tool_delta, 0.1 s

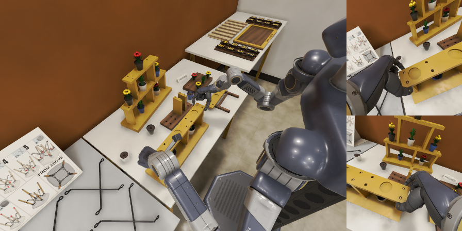R 129 674 673, -24 91 -35, -82 0 57, 38, tips 15 9 124, 15 79 125, 6 45 63, -10 43 56, -22 41 51. L -89 676 356, 15 97 21, 82 0 -57, 38, tips 15 -9 124, 15 -79 125, 7 -45 62, -10 -42 56, -22 -42 51. Base. Camera 846, -2 74 67, 100 2 0

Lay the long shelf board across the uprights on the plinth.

R500500501500500500505t500496500i500503500m500500500r500500500l500500500 L500500500500500500505t500504500i500497500m500500500r500500500l501500500 B500500500
